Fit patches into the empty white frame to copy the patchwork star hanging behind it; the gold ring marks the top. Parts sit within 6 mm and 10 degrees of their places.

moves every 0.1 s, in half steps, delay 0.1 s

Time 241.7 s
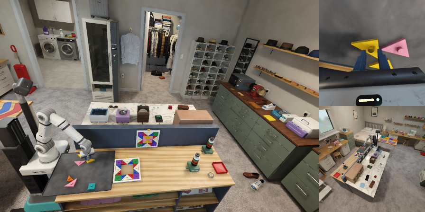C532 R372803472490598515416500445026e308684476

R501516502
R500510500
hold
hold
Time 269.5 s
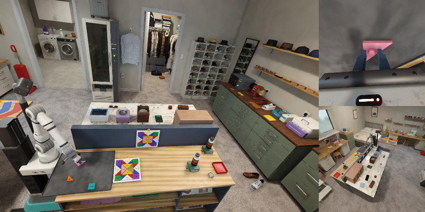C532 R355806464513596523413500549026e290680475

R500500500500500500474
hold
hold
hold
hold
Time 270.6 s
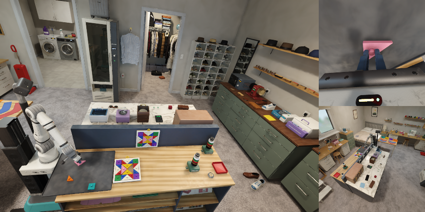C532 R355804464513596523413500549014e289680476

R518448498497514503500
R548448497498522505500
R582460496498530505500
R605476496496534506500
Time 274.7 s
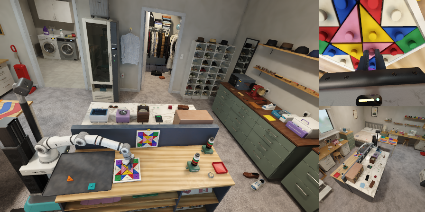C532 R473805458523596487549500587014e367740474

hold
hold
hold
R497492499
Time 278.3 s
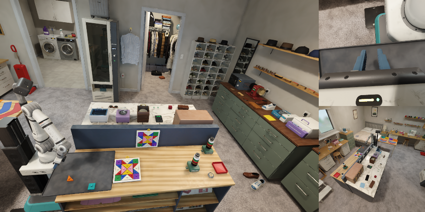C532 R314796442456588484484510598026e279679480

R466528495511498513500
R484522497507496508500
hold
R500502500503498501500
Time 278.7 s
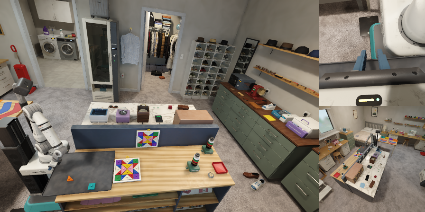C532 R305801441448585491484501599026e284679476

hold
R500500500500500500500
hold
hold
R500508500499500503540
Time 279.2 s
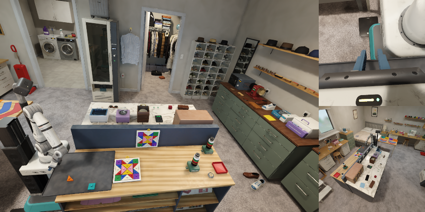C532 R305801441448585491483500599026e285679476

R500518500498500507540
R502524499498500507540
R502524499499500504540
R500520500501500502540
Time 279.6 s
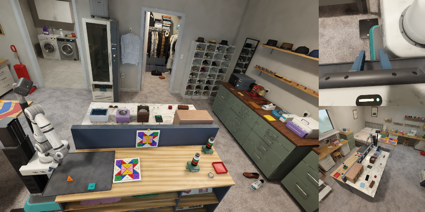C532 R305804441445583490483500599037e290680474

R500516500500500500540
R503512501500500500535
R507508502499500498500
R518504502501500491500
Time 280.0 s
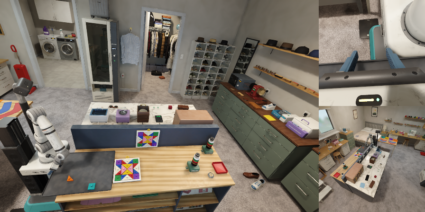C532 R305808441444582490483500599073e294681471

R529502504504500482500
R540500505505500473500
R551502505505500468500
R563502505507500461500
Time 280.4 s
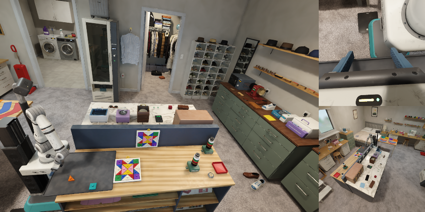C532 R310809442453588492484500599090e291680473

R573502507507500455500
R579502507507500455500
R579502507508500457500
R579502505507502461500
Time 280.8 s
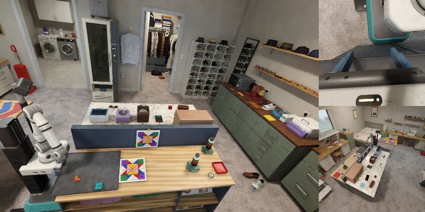C532 R322809443479598496484500599090e285679476

R577500506505502468500
R579500507
R579498507501502491500
R579498507
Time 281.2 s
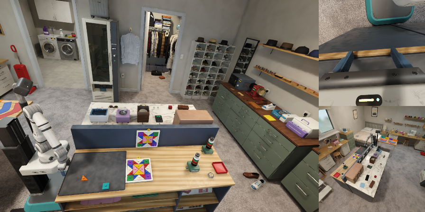C532 R337810444498600500484500599090e286680475

R577498506
R577498506
R577498508
R577498508
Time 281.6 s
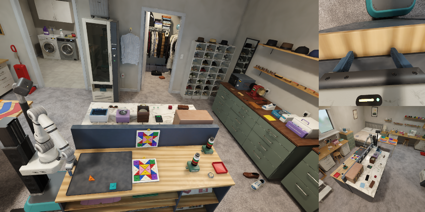C532 R351810446499600500485500599090e296681472

R577498508499502498500
R577498506
R577500506
R577500506
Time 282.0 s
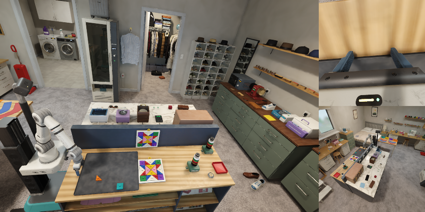C532 R365810447499600500485500599090e305684471

R577500508
R578500510
R577500508499502498500
R577500508
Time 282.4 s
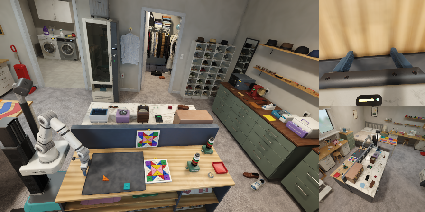C532 R379810448499600500485500599090e315688470

R579500507
R579500507
R579500507
R577500508501502496500
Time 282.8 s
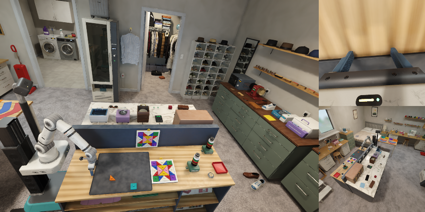C532 R394810450499600500486500599090e324693469

R576500509
R567500508
R557500505
R544500503
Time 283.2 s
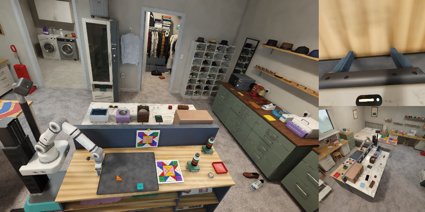C532 R407810451499600500487500599090e333698469

R530498502
R515496501
R504492501
R500492500
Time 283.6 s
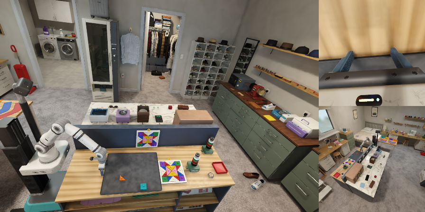C532 R412810451499600500487500599090e336701469

hold
hold
hold
R500488500500502500520
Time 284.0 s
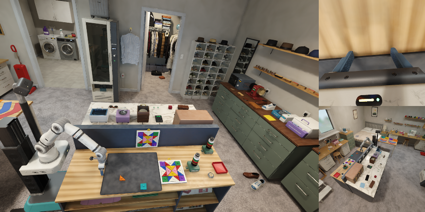C532 R412809451500600500487500599090e335700469

R503476497
R516472486
R528478473
R538490463
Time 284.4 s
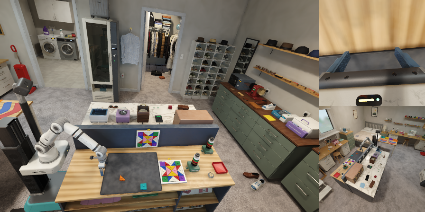C532 R414805450500600500488500599110e335700469

R539498462
R533504469
R522508479498498501500
R511504490
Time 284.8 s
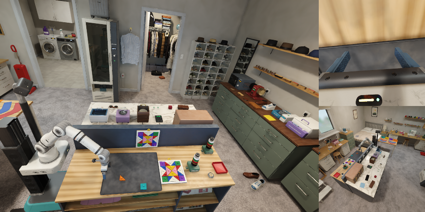C532 R421805443500600500488500599110e340705465

hold
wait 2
R500500500
R499506498
R497520497
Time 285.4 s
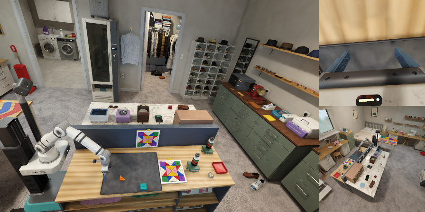C532 R422805442500600499487501599110e341706465

R494526496
R490518497
R485508499
R474502499
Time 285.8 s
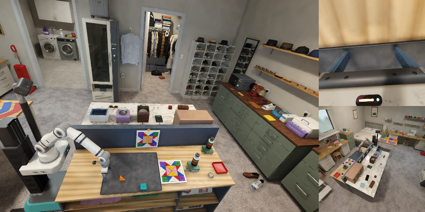C532 R421809441500600499487501599110e342707464

R463500498
R451498501
R441498502502502499500
R430498502
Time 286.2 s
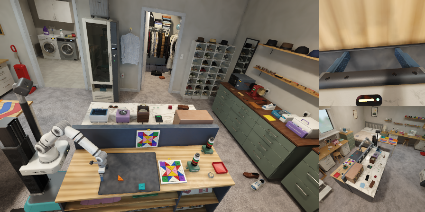C532 R415809441500600499487501599110e338703464

R426498501501502502500
R435498502
R452498503
R464500500
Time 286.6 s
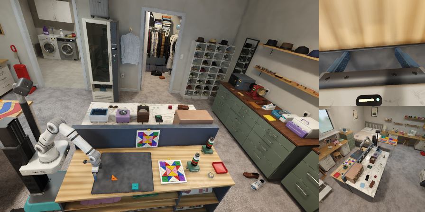C532 R402809442501600500489500599110e329696465

R479496501
R496492501
R507478502
R506458500500500500500
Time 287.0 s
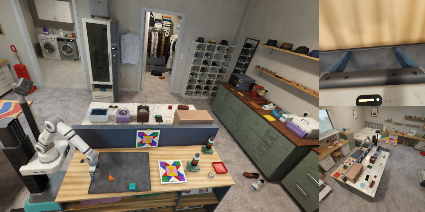C532 R397809442500600500489500599110e326694466

R501456502
hold
R500494500
hold
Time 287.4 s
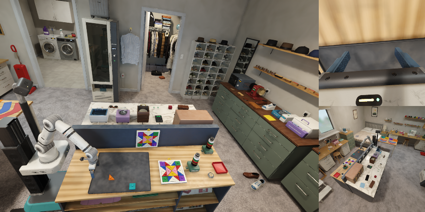C532 R398802442500600500489500599110e323692467

hold
R503488501
R506472500
R509450501
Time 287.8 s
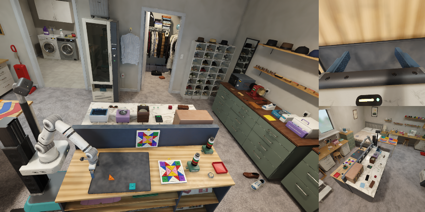C532 R398801442500600500489500599110e323692467

R509434501
R512416504
R514404503
R513408502
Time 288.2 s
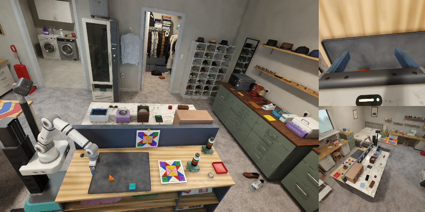C532 R400788443500600500489500599110e319690468

R511422500
R509444501
R507462502
R504482501
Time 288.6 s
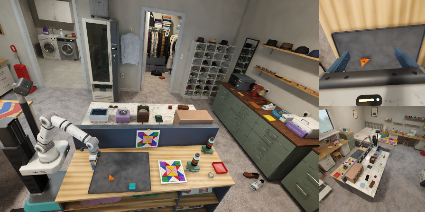C532 R402772443500600500489500599110e316688470

hold
hold
hold
hold
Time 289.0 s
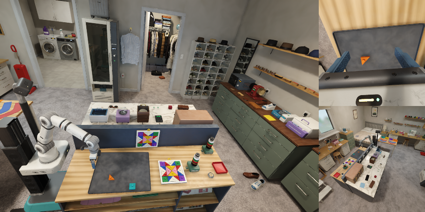C532 R403770443500600500489500599110e316688470

hold
hold
hold
hold
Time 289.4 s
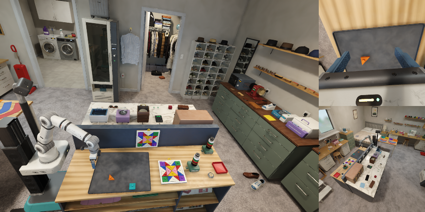C532 R403770443500600500489500599110e316688470

hold
hold
hold
hold
